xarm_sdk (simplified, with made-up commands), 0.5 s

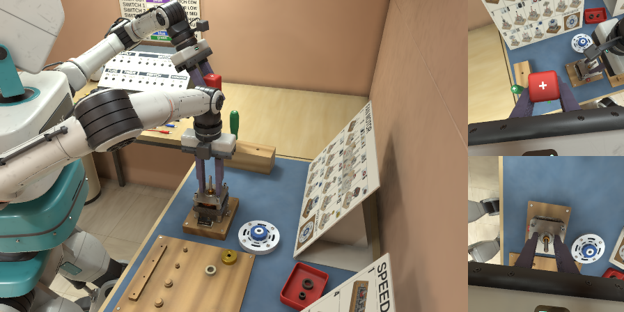R 480 10 107, 0 0 -100, 94 -35 0, 35. L 508 198 276, 43 -25 -87, -50 -87 0, 42. Camera 482 -753 716, 7 83 -55, 100 -8 0
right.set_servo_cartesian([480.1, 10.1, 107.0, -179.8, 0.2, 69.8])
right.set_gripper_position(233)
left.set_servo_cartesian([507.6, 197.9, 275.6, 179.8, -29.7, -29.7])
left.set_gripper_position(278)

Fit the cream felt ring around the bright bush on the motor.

right.set_servo_cartesian([479.8, 9.1, 120.7, -179.8, 0.2, 69.8])
right.set_gripper_position(277)
left.set_servo_cartesian([507.3, 198.0, 276.8, 179.8, -29.7, -29.7])
left.set_gripper_position(211)
